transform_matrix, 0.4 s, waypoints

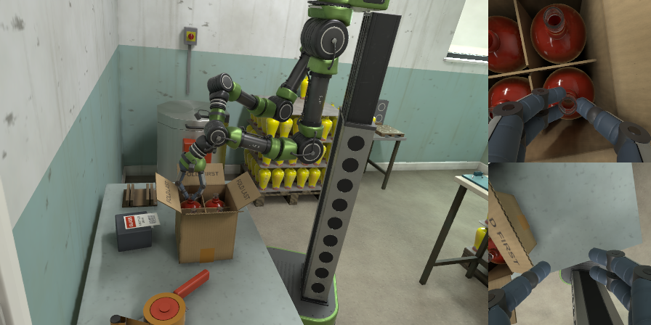R 412 213 293, 0 -3 -100, 19 -98 3, 44, tips 0 -31 145, 12 30 147, -12 30 147. L 436 420 183, -5 20 -98, 99 16 -1, 10, tips 0 14 145, 12 -13 146, -12 -13 147. Base. Camera 137 1397 785, 12 -90 -41, -98 -18 11
right matrix: 0.982 0.189 -0.002 0.412 0.189 -0.982 -0.027 0.213 -0.008 0.026 -1.000 0.293; gripper: 0.044; thumb: 0.000 -0.031 0.145; index: 0.012 0.030 0.147; middle: -0.012 0.030 0.147
left matrix: -0.158 0.986 -0.048 0.436 0.965 0.165 0.203 0.420 0.208 -0.015 -0.978 0.183; gripper: 0.010; thumb: 0.000 0.014 0.145; index: 0.012 -0.013 0.146; middle: -0.012 -0.013 0.147
base: 0.000 0.000 0.000

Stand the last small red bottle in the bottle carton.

right matrix: 0.982 0.190 -0.003 0.412 0.189 -0.982 -0.027 0.213 -0.008 0.026 -1.000 0.293; thumb: 0.000 -0.030 0.145; index: 0.012 0.029 0.146
left matrix: -0.158 0.986 -0.049 0.436 0.965 0.165 0.203 0.421 0.208 -0.015 -0.978 0.213; gripper: 0.017; thumb: 0.000 0.018 0.145; index: 0.012 -0.017 0.146; middle: -0.012 -0.017 0.147
